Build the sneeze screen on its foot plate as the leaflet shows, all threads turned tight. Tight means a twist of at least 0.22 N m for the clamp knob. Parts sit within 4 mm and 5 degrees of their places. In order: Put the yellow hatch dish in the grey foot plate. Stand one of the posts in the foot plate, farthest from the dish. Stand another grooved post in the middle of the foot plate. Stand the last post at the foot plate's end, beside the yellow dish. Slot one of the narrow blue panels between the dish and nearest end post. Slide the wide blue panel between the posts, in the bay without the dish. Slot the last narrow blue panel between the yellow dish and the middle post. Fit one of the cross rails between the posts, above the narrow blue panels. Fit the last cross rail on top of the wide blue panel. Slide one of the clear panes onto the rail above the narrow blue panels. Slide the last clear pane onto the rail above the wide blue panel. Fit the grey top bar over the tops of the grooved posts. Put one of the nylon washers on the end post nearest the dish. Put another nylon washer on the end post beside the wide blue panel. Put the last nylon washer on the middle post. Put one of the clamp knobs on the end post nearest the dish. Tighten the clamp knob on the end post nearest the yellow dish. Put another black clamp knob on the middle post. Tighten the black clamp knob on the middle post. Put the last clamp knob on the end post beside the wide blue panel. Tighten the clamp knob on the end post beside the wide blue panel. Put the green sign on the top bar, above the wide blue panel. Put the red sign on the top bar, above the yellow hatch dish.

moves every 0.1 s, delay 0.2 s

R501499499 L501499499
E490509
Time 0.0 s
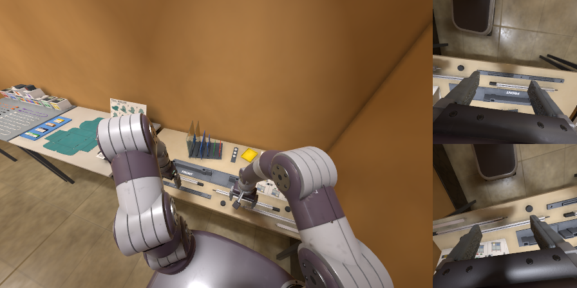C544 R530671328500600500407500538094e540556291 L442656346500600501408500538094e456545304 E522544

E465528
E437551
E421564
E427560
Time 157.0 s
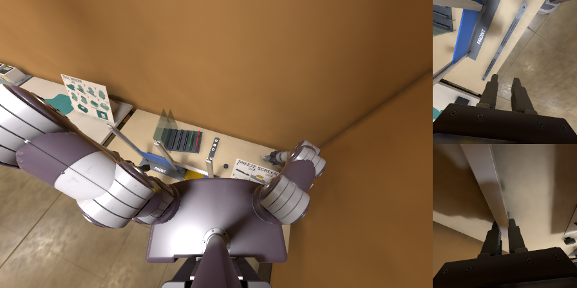C562 R591749355459586529441500419018e594637316 L401661294477597504500504400028e430539280 E500562

R491451507499496501500
R489448508499495501500
R488446509499495501500
R488446508499495501500
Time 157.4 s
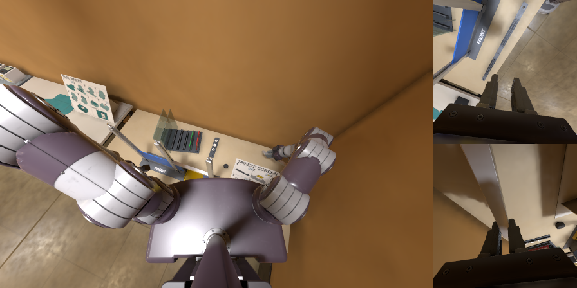C562 R589731357458586527444499417018e596618321 L402661294477597504500504400028e430539280 E500562

R487448507499495501500
R487447507499496501500
R486447507499496501500
R486446506500496501500
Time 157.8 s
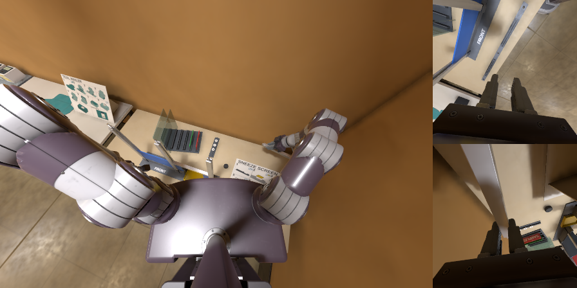C562 R584709361456587524449498414018e592596324 L402661294477597504500504400028e430539280 E500562

R486447505500495501500
R486448505500495500500
R486446505500496500500
R486447504500496500500
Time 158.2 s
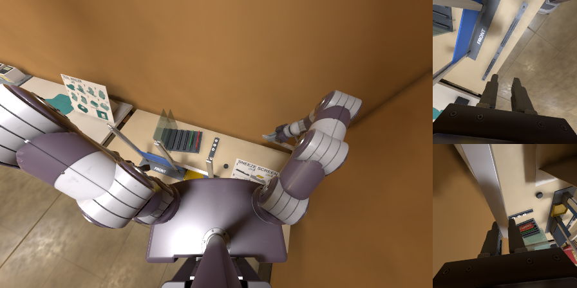C562 R578686364454586521454497411018e586577323 L402661294477597504500504400028e431539280 E500562

R485447504501496500500
R484447503501496500500
R484446503501496500500
R485448502501496500500
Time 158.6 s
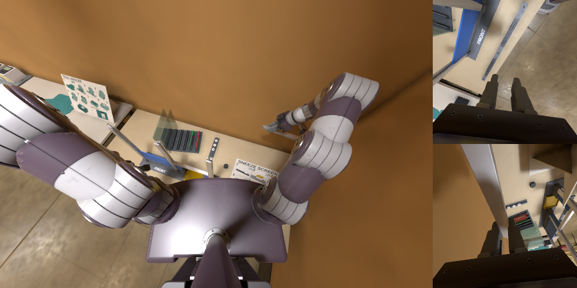C562 R572664366454587519459498409018e577560318 L402661294477597504500504400028e431539280 E500562

R486450502501497500500
R488458501500497500500
R491467501
R495481501500499500500
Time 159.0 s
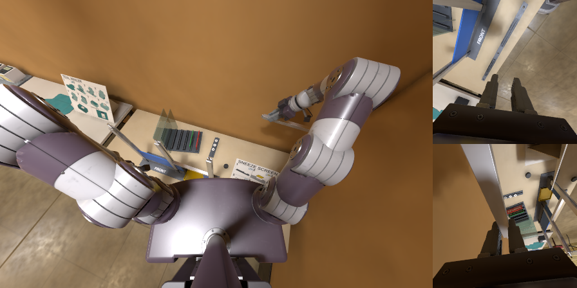C562 R566642368454587518463500407018e569547310 L402661294477597504500504400028e431539280 E500562

hold
R500499499
hold
hold
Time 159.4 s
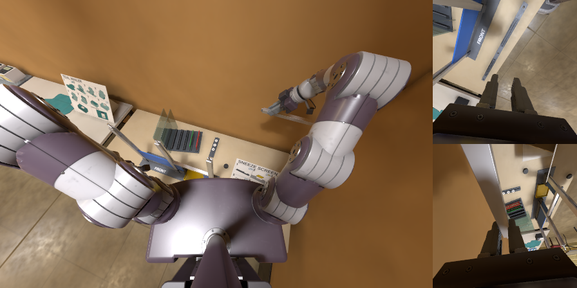C562 R563633368454587517465500406018e566543307 L402661294478597504500504400028e431539280 E500562

hold
hold
R500499498
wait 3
B500503500
B500509500
